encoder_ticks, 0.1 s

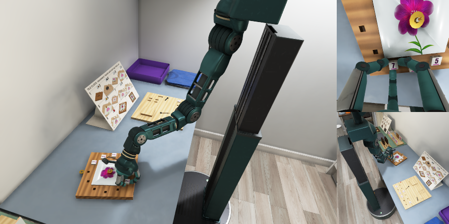R joints -45 15 74 17 -52 152, 377 336 40, 0 0 -100, -40 -92 0, 24, tips 0 -20 153, 19 11 153, -16 9 152. Torso joints 778. Base. Camera 148 841 857, 12 -79 -60, -97 -21 9
1534,2215,2890,2245,1459,3780,24,0,-20,153,19,11,153,-16,9,152,778,0,0,2048

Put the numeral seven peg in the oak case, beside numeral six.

1534,2215,2893,2244,1456,3781,27,0,-23,153,20,12,153,-18,10,152,778,0,0,2048
